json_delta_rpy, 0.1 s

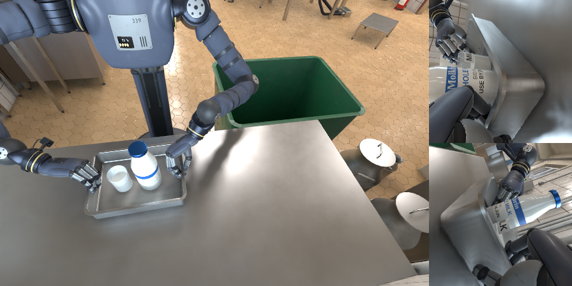R 567 -156 38, 50 37 -78, -10 92 37, 2, tips 45 41 120, 21 56 122, 4 58 121, -13 61 120, -28 75 109. L 551 112 29, 58 0 -82, 0 100 0, 0, tips 15 -39 124, 17 -51 124, 4 -52 124, -13 -52 120, -28 -51 109. Camera 894 120 651, -57 16 -80, 19 98 6

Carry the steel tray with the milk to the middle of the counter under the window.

{"right": {"position": {"x": 0.3, "y": 0.2, "z": -1.3}, "grip": 0.00}, "left": {"position": {"x": -0.1, "y": 0.2, "z": -1.6}, "thumb": {"thumb_x": 0.5, "thumb_y": 0.0, "thumb_z": 0.9}, "ring": {"ring_x": 0.0, "ring_y": -1.2, "ring_z": 0.7}}}
